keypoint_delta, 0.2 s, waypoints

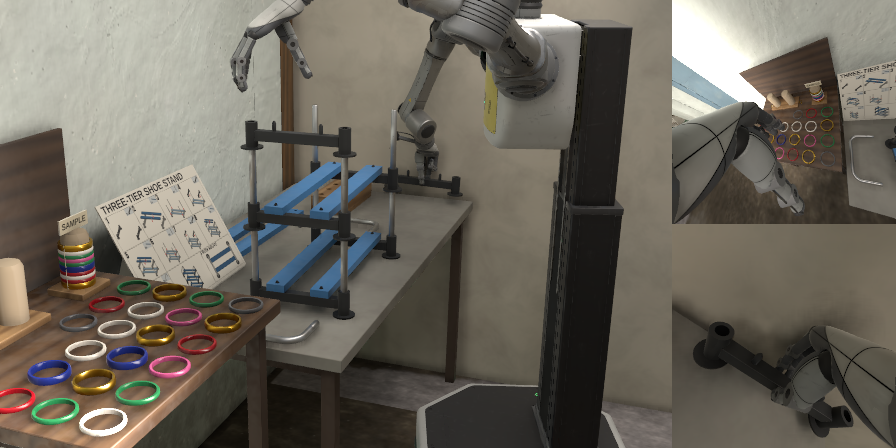R 295 739 2776, -1 100 -1, 37 1 93, 16, tips 15 28 135, 26 61 136, 7 61 134, -11 46 61. L -114 228 1588, 14 99 3, 96 -14 24, 104, tips 9 10 133, 25 -112 135, 6 -113 135, -11 -113 131. Base. Camera 809, 0 31 95, 100 0 0

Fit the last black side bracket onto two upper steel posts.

R492461486504501514497500484t502527492i497488495m499492495r500500500 L501500500500499500500499500 B500500500
